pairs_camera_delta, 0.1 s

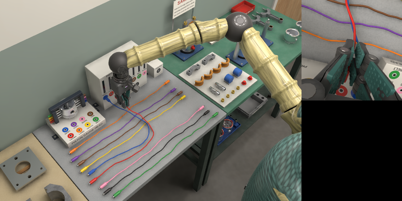R -123 6 1434, -1 66 75, -74 51 -45, 5. Camera 1174, 0 -66 -75

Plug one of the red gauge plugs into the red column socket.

position x=-2 y=+0 z=+2 rotation rx=+0.0 ry=-0.1 rz=-0.2 grip=-5
